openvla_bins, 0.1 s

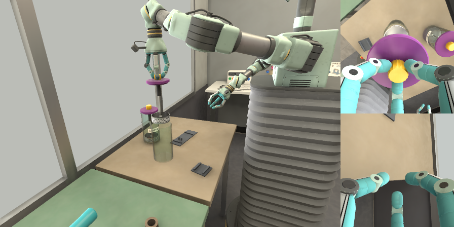R 291 -57 1293, -73 69 4, -54 -60 59, 28, tips 0 -22 147, 19 11 146, -19 11 146. L -54 -162 790, 5 94 35, -87 -13 47, 23, tips 0 20 146, 16 -9 146, -17 -10 146. Base. Camera 520, -5 -94 -34

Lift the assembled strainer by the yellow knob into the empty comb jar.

128 128 128 128 128 128 52 128 128 128 128 128 128 128 128 128 128 128 128 128 128 128 16 128 128 128 128 128 128 128 128 128 128 128 128
